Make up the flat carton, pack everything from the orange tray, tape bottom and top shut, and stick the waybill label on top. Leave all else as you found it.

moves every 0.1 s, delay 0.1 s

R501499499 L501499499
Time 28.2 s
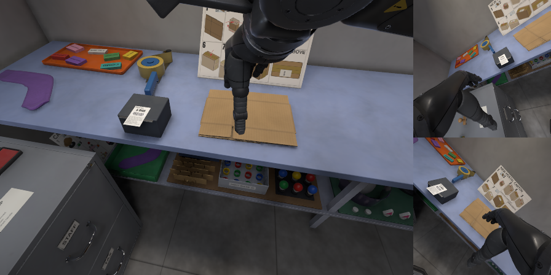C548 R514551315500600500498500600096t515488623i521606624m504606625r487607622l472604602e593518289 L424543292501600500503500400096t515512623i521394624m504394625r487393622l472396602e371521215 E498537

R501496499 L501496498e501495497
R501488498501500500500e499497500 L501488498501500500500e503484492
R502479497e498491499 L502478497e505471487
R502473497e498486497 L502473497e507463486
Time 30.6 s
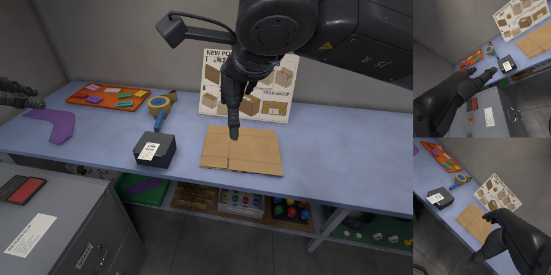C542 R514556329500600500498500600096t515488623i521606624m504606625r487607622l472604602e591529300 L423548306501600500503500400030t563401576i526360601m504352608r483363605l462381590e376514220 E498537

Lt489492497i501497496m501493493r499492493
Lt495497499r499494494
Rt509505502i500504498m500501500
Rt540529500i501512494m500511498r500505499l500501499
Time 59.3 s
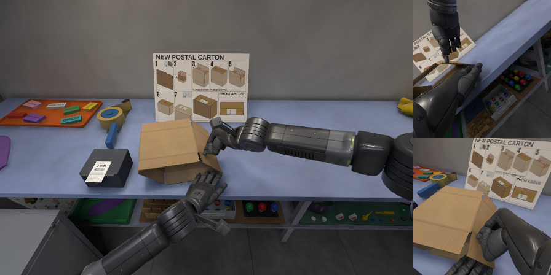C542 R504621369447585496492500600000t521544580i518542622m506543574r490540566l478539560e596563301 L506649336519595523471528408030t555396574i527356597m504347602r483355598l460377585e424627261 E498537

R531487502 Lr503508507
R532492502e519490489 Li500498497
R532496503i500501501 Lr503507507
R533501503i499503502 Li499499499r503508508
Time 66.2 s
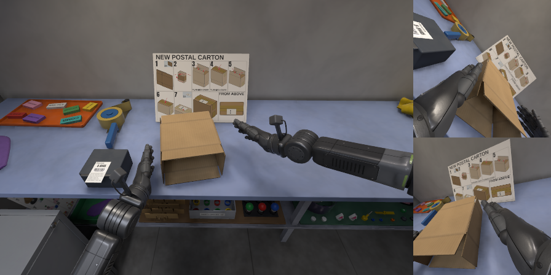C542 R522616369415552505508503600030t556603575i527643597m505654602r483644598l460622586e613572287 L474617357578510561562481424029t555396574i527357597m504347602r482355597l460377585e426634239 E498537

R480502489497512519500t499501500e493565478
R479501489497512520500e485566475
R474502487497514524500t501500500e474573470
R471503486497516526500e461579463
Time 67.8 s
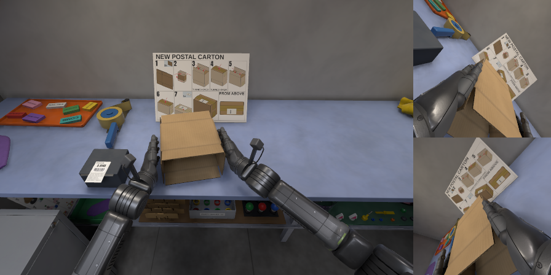C542 R500616369405509529530518594029t555604574i527643597m505654602r483644598l460622586e590615274 L479616366579509561561482423029t555396574i527357597m504347602r482355597l460377585e430633248 E498537

hold
R498495498499500500500 L503495499499500500500l500499499
R499484499495500499500t501500500i499499502 L502485499496500499500
R500472499490500498500e514474520 L502473499491500498500m501501500l500501501e494492519
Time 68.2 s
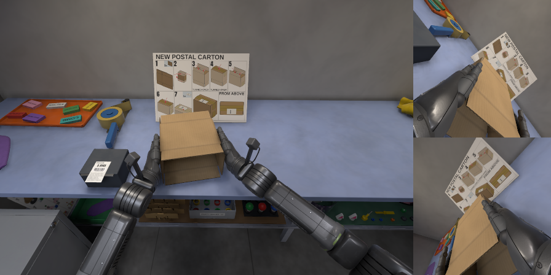C542 R499613369405511530532522592031t557604574i527645595m505654601r483645597l460622586e590615276 L480613366578511561562478425030t555396574i526356596m504346601r482354596l460376584e432633249 E498537

R500463498484499497500t499500500m499499501 L502463499484501497500l499500500e492486532
R501460498479499496500t497501500i500499501 L503459498478501496500m501501501r501501501l500501500e487479545
R501462499476499495500 L503460498476501495500m501501502l500500499e489473552
R501465499475498495500t499501500r500500501 L502464499475500495500l500501500e496470552
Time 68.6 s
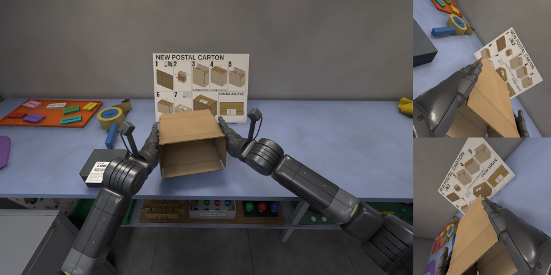C542 R500599369406524525534546582030t554604575i527645595m504654601r482645597l460622586e596599287 L481599366579524556560454435030t555396574i527356596m505346601r482354596l460376583e428626265 E498537

R501468500475498495500t501500500i500498502m500498501 L502467500475501495500r501502502l500501501e499466550
R501471500475498495500i500497503m500498502 L502470500475501495500m500501501l500501502e497462548
R500475501475498495500t501500500r500501499 L501475501475501495500m500501501e500461543
R499478502475498495500t502499500r499500500 L501478502475501495500e500460538
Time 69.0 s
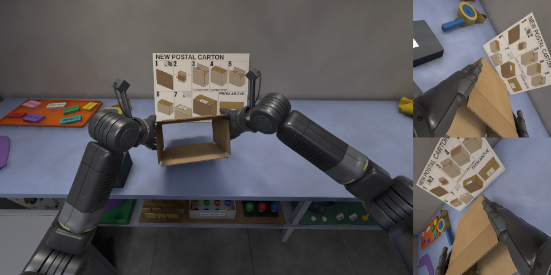C542 R501589369408537513537570562030t556604574i527643596m504653602r482646597l460622586e593583298 L481589366581537545556430455030t555396574i527356596m505346602r483355597l460377585e428612283 E498537

R499483502476499495500t499500500i500498503r500501498 L502482503476501495500e496458533
R499487503476499496500 L502486503476500495500r500502502e492458529
R499491503475499496500t499500500m500498502 L501490503475500495500m499501502e492459525
R499495503475499496500i500498502r500501499 L501494503475500495500m499502502e493462521
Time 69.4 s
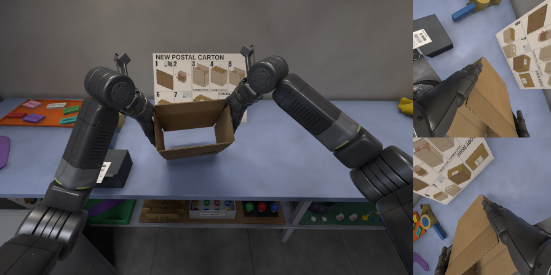C542 R502585370410544500541583539029t555604574i527643597m504653602r483645598l460622586e584572305 L482585366583544533552417479030t555396574i527356596m504346601r482355597l460377585e426596295 E498537

R498499503476499496500i500499501r500501499 L501498503476501495500i500501501m500501501r500502503l501501501e495464517
R498503503476499496500m500498502 L501502502476500494500m500502502r501503503e497467514
R499507503476499496500i500498502r500502497 L501506502476500494500m500502502r501502503e499470511
R499511502477499496500m500498503 L501510502477500495500i501501502e502473510
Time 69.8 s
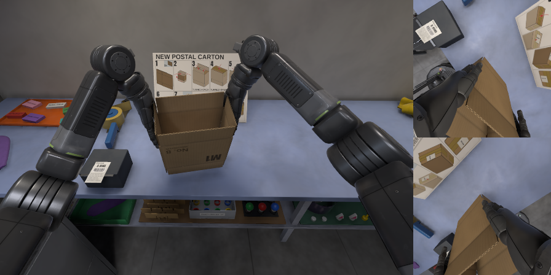C542 R502587371414547482547588506030t555604574i527644597m504653602r483646597l460622585e570563310 L482587367587547515546412512030t555396574i527357596m504347602r483355598l461378585e424582301 E498537

R499514501481500497500i499498502r500501498 L501512502481500496500e503480507
R498515500486500498500 L501513501487500496500r500501501l499500500e502488504
R499514499492500499500r500500499 L501513499493500498500i500500501r500502502e499496500
R501512498 L499511498i500501501r500502501e495499499
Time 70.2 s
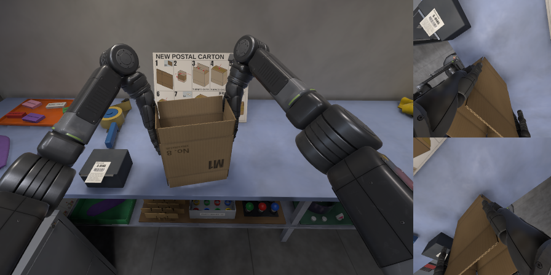C542 R502592371415546473550586491029t555604574i527643597m504653603r483644599l460622585e555557311 L482593367588547506543414527030t555396574i527356597m504347602r483355598l460377585e425576302 E498537

R507508499 L494506497i500503503e489499497
R513503501 L489501496i499504504r500501501e485497496
R517498502m500500499r499503496 L484496496i500498497m500499499r500499500e484496495
R518493501501500500500i500501499m500502498 L484492495502500500500r500498499e483494495
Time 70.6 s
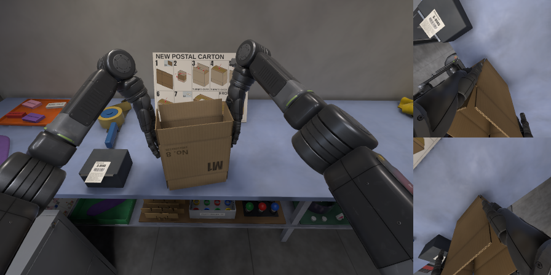C542 R506593372415546473549587491028t555604574i526642598m504651604r483643600l460622585e556557311 L478593366588546507543414527026t555396574i526362604m504348603r483356599l460378585e419575301 E498537

R517487499503500501500 L484486494503500500500e482491495
R517481498504500501500i501501499m500501499r500503496 L485481493504500501500e482489495
R517477498504500501500 L486476493504500501500e483486495
R514477498504500501500 L488477494504500501500e485485496
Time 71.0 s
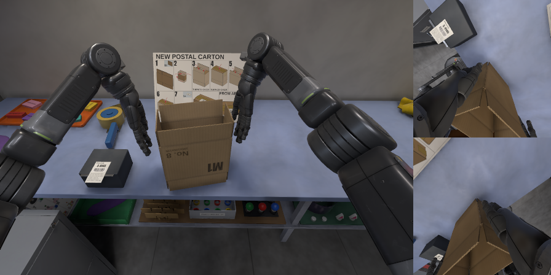C542 R514586372415546476548587496029t555604574i527643597m504653602r483644600l460622585e564557311 L471586364588547510544413522028t555396574i527360601m504347602r483355598l460378585e411572299 E498537

R508485498 L493484496i500497496e491489497
hold
R501499499
hold
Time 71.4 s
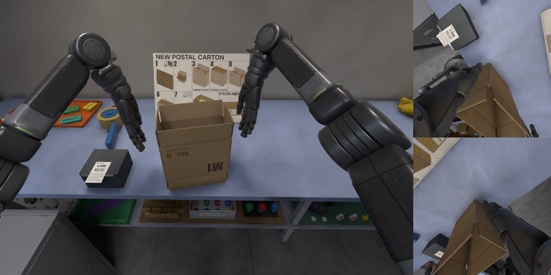C542 R515584373414546476548588497030t555604574i527643597m504653602r483644600l460622585e567556310 L470584364588547510544413521028t555396574i526360601m504347602r483355598l460378585e409569298 E498537

hold
hold
hold
R501499497 L501498498
L501498498
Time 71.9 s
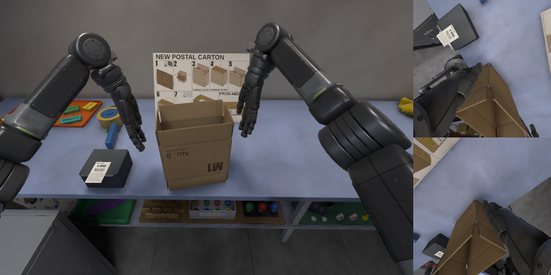C542 R515583372415546476548588497030t555604574i527643597m504653602r483644599l460622585e567556310 L470583364588547510544413521028t555396574i526360601m504347602r483355598l460378585e409569298 E498537

hold
hold
B502499501
B510495508
R501499499 B522489520
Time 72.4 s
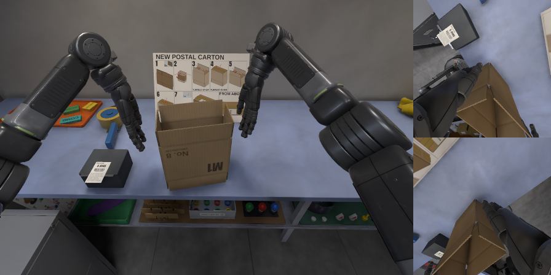C541 R515583373415546476548588497030t555604574i527643597m504653602r483644599l460622585e568556312 L471583364588546510544412521028t555396574i526360601m504347602r483355598l460378585e410569300 E498537

B535483530
B542480536
B544479537
B540481534
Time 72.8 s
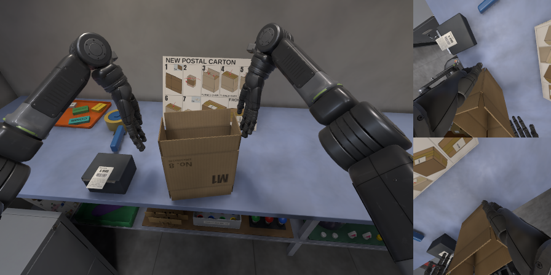C542 R515584373414546476548588497030t555604574i527643597m504653602r483644599l460622585e567556314 L471584364588547510544413521028t555396574i526360601m504347602r483355598l460378585e409569300 E498537

R498496495501500500500 B530486526
B516493515
hold
hold
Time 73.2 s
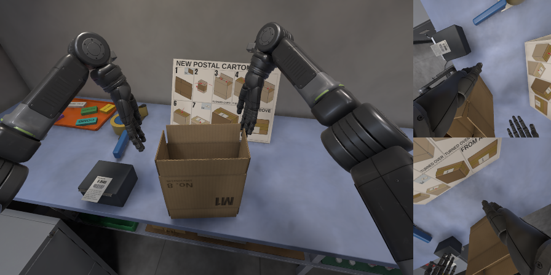C542 R515583371414546476548588497030t555604574i527643597m504653602r483644599l460622585e568556308 L470583362588547510544413521028t555396574i526360601m504347602r483355598l460378585e408569296 E498537

hold
hold
hold
Rr500502498
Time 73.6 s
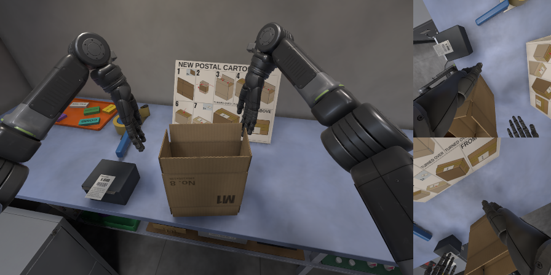C542 R515583372414546476548588497030t555604574i527643597m504653602r483644599l460622585e568556311 L470583364588547510544413521028t555396574i526360601m504347602r483355598l460378585e409569299 E498537

Rr500503496
Rr500502497 L500497497
Rr500502497
Rr500502498
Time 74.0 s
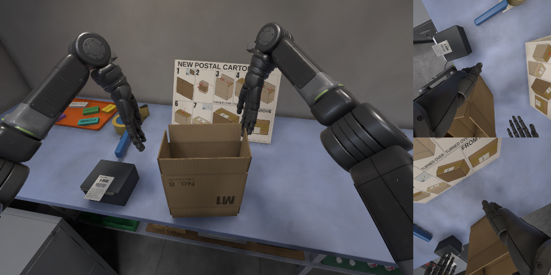C542 R515583372414546476548588497030t555604574i527643597m504653602r483644599l460622585e568556310 L470583364588547510544413521028t555396574i526360601m504347602r483355598l460378585e409569298 E498537

hold
R503495495503500502500r499502497 L501495495502500498500
R508487487507501507500 L501489488504501495500
R513481481510501510500r500499500 L500484481506501493500
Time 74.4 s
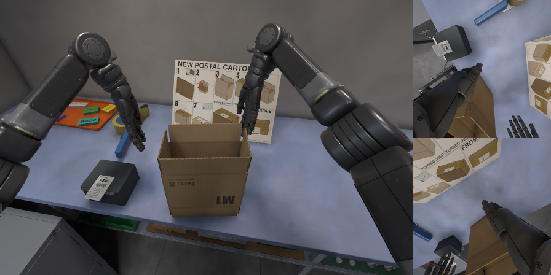C542 R516582371414545478546589499030t555604574i527643597m504653602r482646597l460622585e575559309 L471582363589545511542411519028t555396574i526359601m504347602r483355598l460378585e407570297 E498537

R516479478511501511500r500499501 L501481479507501492500
R517476475512503513500 L501479477508502491500
R520470466512505517500 L501473471510502488500
R523465456510507520500 L501467465512503485500
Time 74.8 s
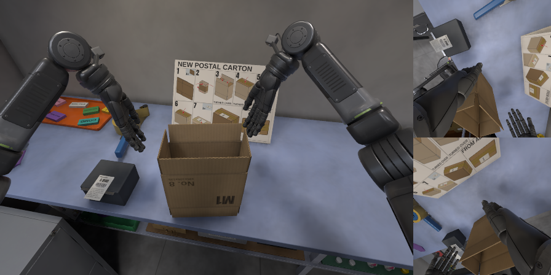C542 R521573363406533488532594513030t555604574i527643597m504653602r482645597l460622585e595569301 L471574355594533513532406509028t555396574i526359601m504347602r483355598l460378585e399574291 E498537

R523464449507509521500 L501463460514503483500
R521465446503510520500 L502463459514503482500
R518467445500509519500e544512456 L502464461514503482500
R514473453499507516500 L501469468512503485500
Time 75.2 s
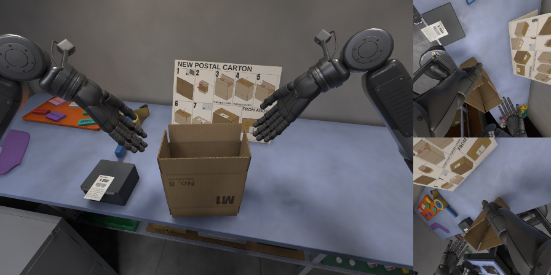C542 R530557341400504504505598519030t555604574i527643597m504653602r482645597l460622585e615577284 L471557338599504514506401488028t555396574i526359601m504347602r483355598l460378585e389580281 E498537

R508485472 L500482481
R502494491499501504500 L500493493502501497500
hold
hold
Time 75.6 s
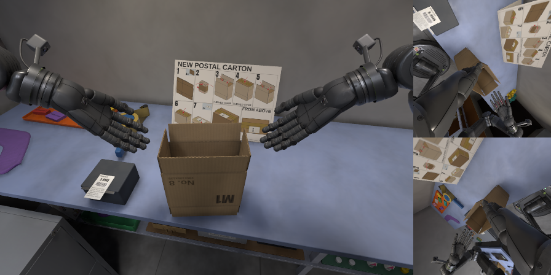C542 R532552334400496508497598518030t555604574i527643597m504653602r482645597l460622585e620578278 L472552333599496512498402482028t555396574i526359601m504347602r483355598l460378585e387582278 E498537

hold
hold
R491502498501499505500 L509503498501500495500
R481506498501499508500 L518507499501500491500
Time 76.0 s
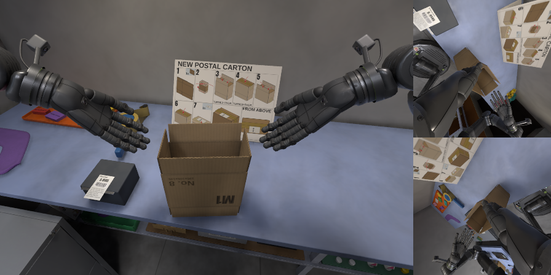C542 R532552334400495508496598518030t555604574i527643597m504653602r482645597l460622585e619579278 L472552333599495512497402482028t555396574i526359601m504347602r483355598l460378585e387583277 E498537

R474508498500500507500 L524509500501500493500
R473506499 L525507500
R474509498500500500500 L525509500
R476513498500500498500 L525513500500500502500
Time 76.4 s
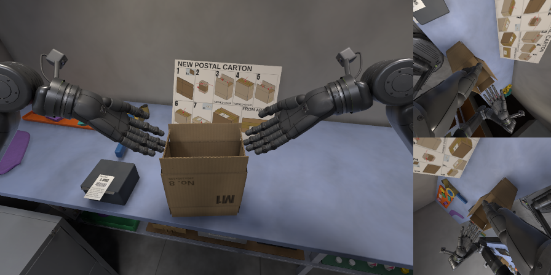C542 R521556334401488507489598519030t555604574i527643597m506654601r482645597l460622585e615583281 L482556333599488512490402481028t555396574i526359600m504347602r483355598l460378585e392587279 E498537

R477515498500500493500 L523515500500500507500
R477516498500500488500m498499501 L523515500500500512500
R477516498500500484500 L522516500499500516500
R478518498500500482500m498499501 L521517500499500518500
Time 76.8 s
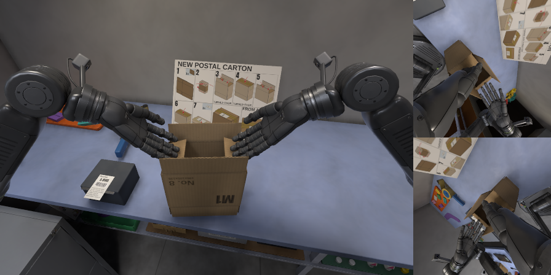C542 R513562334400500507501598519029t555604574i527643597m505653602r482645597l460623585e610580287 L490562333599500512502402481028t555396574i526359600m504347602r483355598l460378585e397584286 E498537

R482520498500500481500m498500500l500501499 L517519500499500518500
R487522499500500482500 L513521499499500517500
R493523499501501483500m499502498 L506523499500500517500m500498498
R499523499501501483500 L500522499500500517500
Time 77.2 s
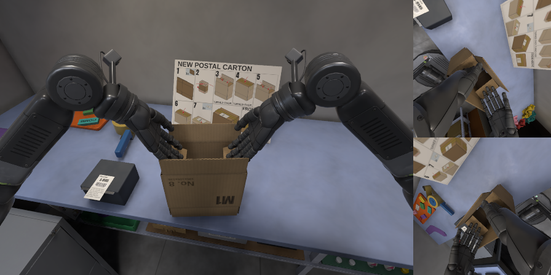C542 R507571334403525507526595520028t555604574i527643597m504651604r482645597l461623585e604575294 L497571333596525511527405482027t555396574i526359600m505349604r483355598l460378585e403579292 E498537

R508520499501500484500m500503497 L492520499500499516500m500497496
R513517499500500486500m500503496l499499501 L487517498499499514500m500496496r500502502
R513512500500501490500m500503496 L488511499499499510500m499495494r500502502l500499499
Rm500505494r499507492 L489508500m498491491r499500499
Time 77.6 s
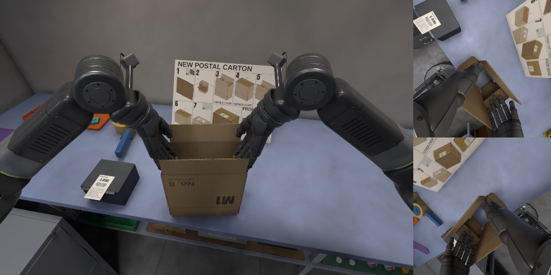C541 R508578334410543507544587521025t555604574i527642599m504645611r483638605l461621587e601573297 L495578333589544512545413481023t555396574i526360601m506356613r484362605l460378586e405576295 E498537

Ri499502498m499509491r499509490l499502498 L489506502499499503500i500496495m497489488r499496495
R512506503499501498500m499510489r499510488l499502497 L491505502499499501500i500496494m497487486r498494493
R505500503499500503500i499503497m499511487r498511487l499501498 L498498502499499497500i500495493m496487485
R498492502499500508500i499502497m499512486r498512486l499502498 L505491502500500493500i501495493m496488485r498489489l500498498
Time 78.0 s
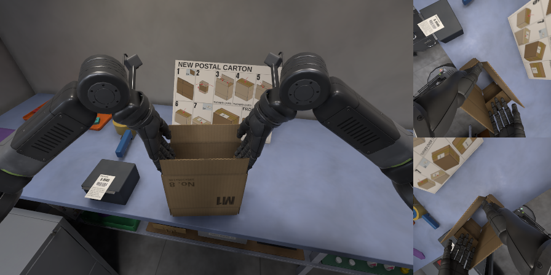C542 R507578334410543508544588520026t555604574i527643597m504646609r483639604l460622586e601572297 L496578334590543512544412482026t556396574i526359601m506352608r483364606l460377585e405576295 E498537

R498484502499500512500m500512486r498511488l499502498 L506482501500500488500m496489486r498489488
R500476500500500516500m500510487r499508490 L503474500501500485500i500500499m498492488r499490488l500499498
R504471498500500516500i501500500 L497470498501500485500m500493489r501498498l500501501
R507470497500500514500m500505492r501500500l500499500 L492470497501500486500i500500499r501502503
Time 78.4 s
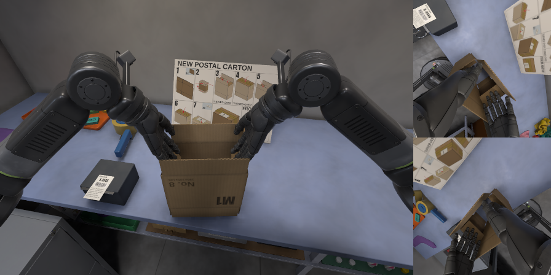C542 R507569333404525508526595519033t555604574i526644596m504659594r481650590l460623585e603575294 L497569333596526512527406482030t555396574i526360601m502343598r481351592l460377586e403578292 E498537

R509471498500500512500m500501500r501496506 L489471497501500487500i501496495m501496492r501504505l500501500
R511472500500500511500m501497505r501495507l500499500 L488472499501500489500m502500499l500501500
R512472500500499510500m501495508l501499501 L488472499500500490500m502502503l500501501
R512473500500499509500m500494508r500498502l500502497 L489474499500500491500m501502503l499497496
